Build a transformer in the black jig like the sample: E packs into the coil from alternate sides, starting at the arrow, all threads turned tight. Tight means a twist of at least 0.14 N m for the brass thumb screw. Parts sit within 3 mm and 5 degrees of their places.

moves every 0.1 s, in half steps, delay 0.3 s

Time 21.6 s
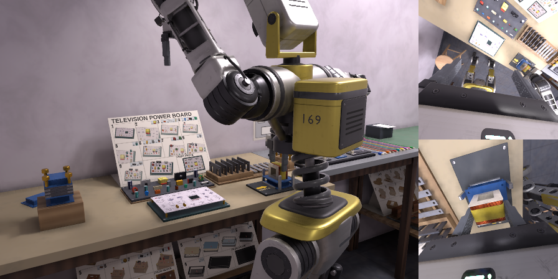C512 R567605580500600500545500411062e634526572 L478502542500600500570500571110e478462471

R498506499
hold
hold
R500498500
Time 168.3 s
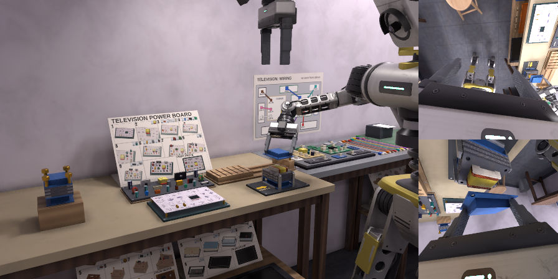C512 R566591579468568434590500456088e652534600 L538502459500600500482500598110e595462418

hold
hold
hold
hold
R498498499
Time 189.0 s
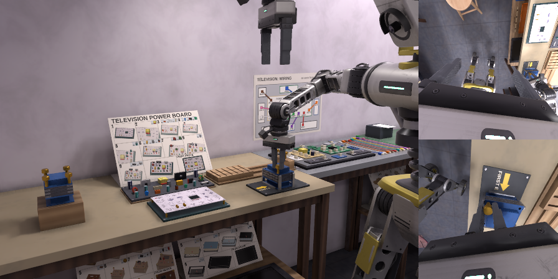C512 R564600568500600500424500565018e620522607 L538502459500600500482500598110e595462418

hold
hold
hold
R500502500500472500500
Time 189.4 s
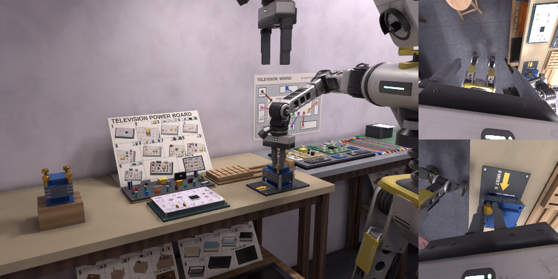C512 R564600568500600500425500566028e620522607 L538502459500600500482500598110e595462418

R500502500500426500500
R500500500500390500500
R500498500500378500500e503500500
R500500500500376500500
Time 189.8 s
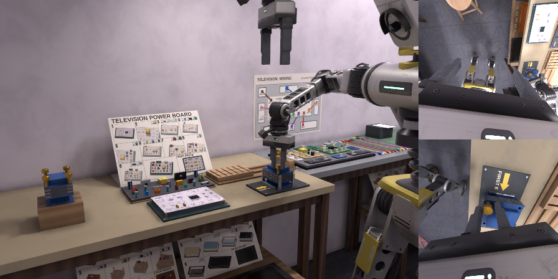C512 R564600568500600500420500560028e620522607 L538502459500600500482500598110e595462418

R500500500500376500500
R500500500500376500500
R500500500500376500500e501502498
R500500500500376500500
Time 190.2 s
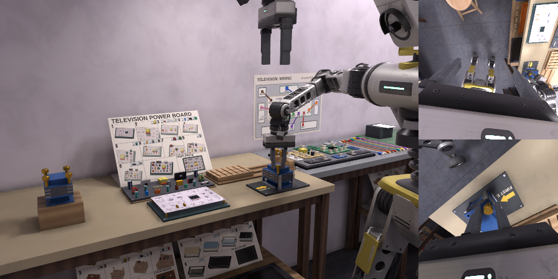C512 R564600568500600500402500481028e620522607 L538502459500600500482500598110e595462418

R500500500500378500500
R500500500500378500500
R500500500500376500500
R500500500500376500500e501502498
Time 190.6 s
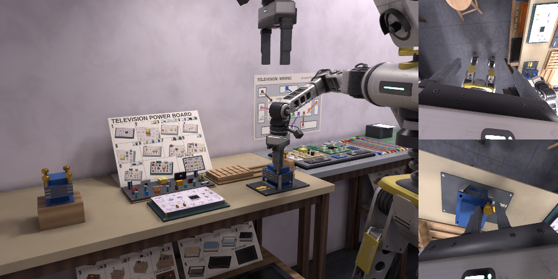C512 R564600568500600500454500411028e620521607 L538502459500600500482500598110e595462418

R500500500500376500500
R500500500500376500500
R500502500501376498500
R500500500500376500500
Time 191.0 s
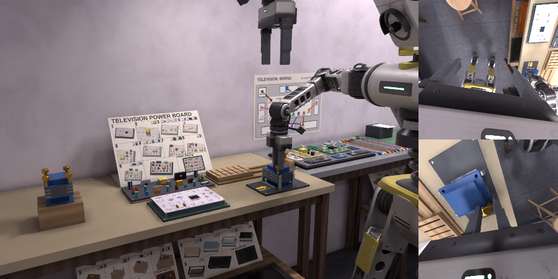C512 R564600568500600500541500409028e619520607 L538502459500600500482500598110e595462418

R500500500500378500500e503504500 Le500498500
R500500500500378500500
R500500500500376500500
R502500501501376498500
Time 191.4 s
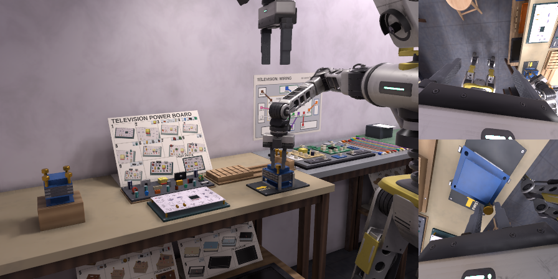C512 R564600568500600500597500475028e619520607 L538502459500600500482500598110e595462418

R500500500500376500500
R498500499500376500500e501500498
R500500500500376500500
R500500500501376498500
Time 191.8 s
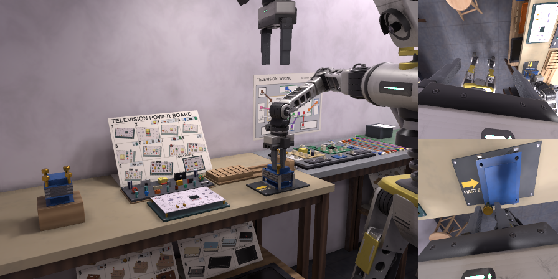C512 R564600568500600500580500560028e619520607 L538502459500600500482500598110e596462418

R500500500501378498500
R500500500500404500500
R500500500500452500500
R500500500500486500500
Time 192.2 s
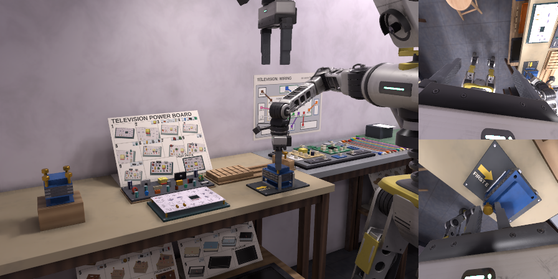C512 R564600568500600501491499600028e618519607 L538502459500600500482500598110e596462418

R500500500
hold
R502500501500502500482
hold
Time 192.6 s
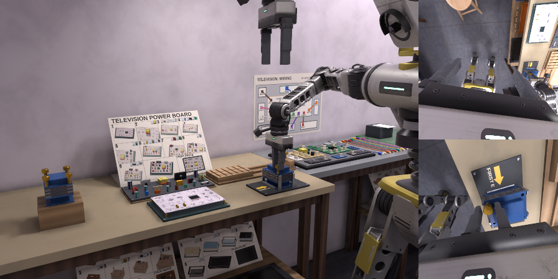C512 R564600568500600500459500591028e618519607 L538502459500600500482500598110e596462418

R500500500
hold
R500500500500526500500e503508500 Le500498500
R500500500500574500500
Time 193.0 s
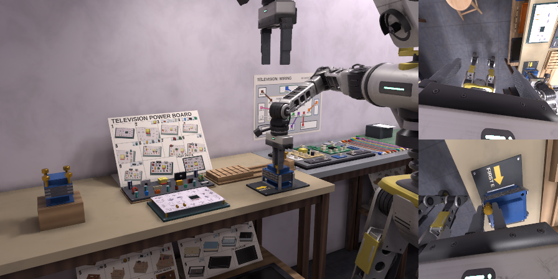C512 R564600568500600500460500591018e619519607 L538502459500600500482500598110e596462418

R500500500500610500500
R500500500500622500500
R500500500500624500500
R500500500500624500500e504504498
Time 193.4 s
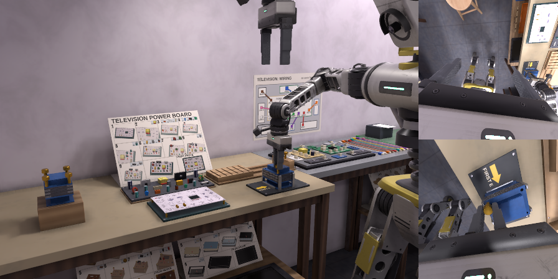C512 R564600568500600500493500600018e619520607 L538502459500600500482500598110e596462418

R500500500500624500500
R500500500500624500500
R500500500500622500500
R500500500500622500500
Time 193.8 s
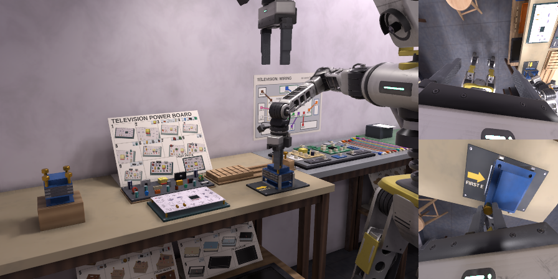C512 R564600568500600500566500575018e619520607 L538502458500600500482500598110e596462418

R500500500502624501500e504506501 Le500498500
R500500500502624501500
R500500500499624502500
R500500500499624502500
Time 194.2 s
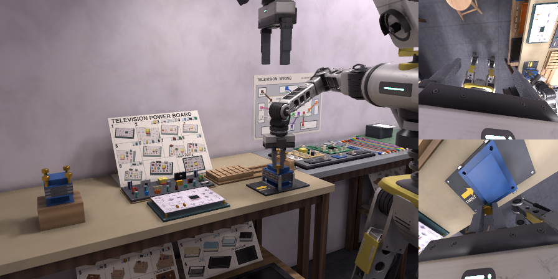C512 R564600568500600500600500496018e619520607 L538502459500600500482500598110e596462418

R500500500500624500500
R500500500500624500500e501504498
R500500500500624500500
R500500500500624500500
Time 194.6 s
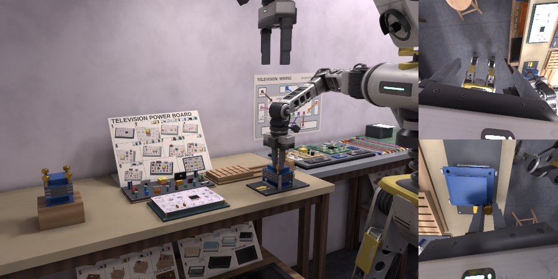C512 R564600568500600500559500419018e619520607 L538502459500600500482500598110e596462418

R500500500500622500500
R500500500500622500500e503506500 Le500498500
R500500500500624500500
R500500500500624500500
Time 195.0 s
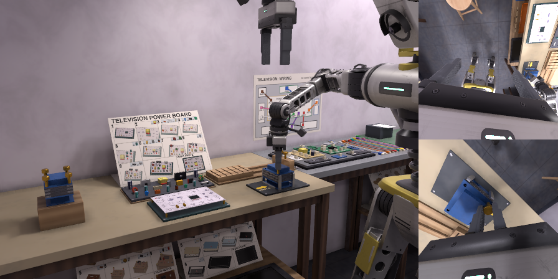C512 R564600568500600500473500404018e619521607 L538502459500600500482500598110e596462418

R500500500500624500500
R500500500500624500500e501504498
R500498500500624500500
R500498500500624500500
